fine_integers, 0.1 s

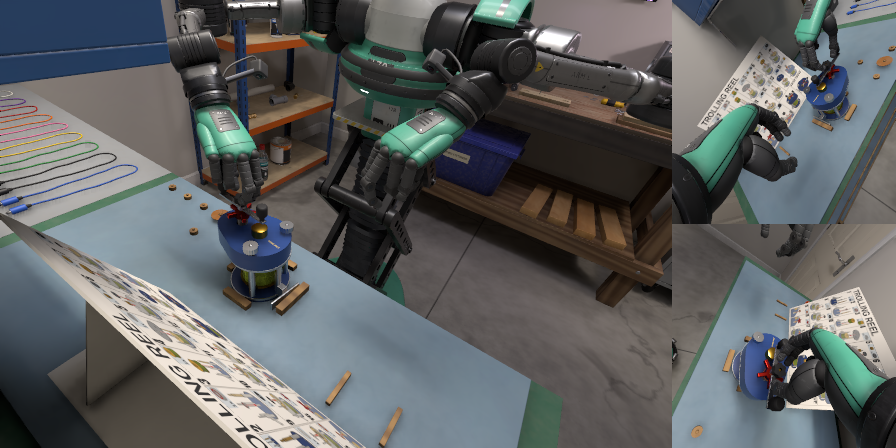R 515 -24 199, 1 1 -100, 29 96 1, 29, tips 15 24 124, 24 69 125, 6 69 125, -10 41 65, -21 39 60. L 438 210 262, 2 -1 -100, -86 51 -3, 33, tips 15 -23 124, 23 -71 126, 6 -71 125, -10 -40 66, -21 -39 60. Base. Camera 857 358 525, -70 -38 -60, -56 82 12
51463,-2352,19916,4629,31035,190,2931,1510,2429,12419,2361,6856,12488,631,6864,12484,-986,4095,6505,-2142,3912,5963,43848,20961,26192,-15513,27190,-365,3333,1473,-2269,12420,2333,-7125,12575,618,-7078,12546,-966,-4027,6579,-2136,-3896,5964,0,0,0

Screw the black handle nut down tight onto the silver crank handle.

51444,-2299,19551,-2502,31326,313,2921,1534,2498,12414,2315,6811,12490,633,6788,12480,-986,3997,6571,-2100,3924,5914,43865,20979,26184,-15512,27196,-366,3358,1487,-2264,12422,2342,-7185,12575,616,-7083,12543,-970,-4042,6584,-2076,-3906,5918,4,-7,0
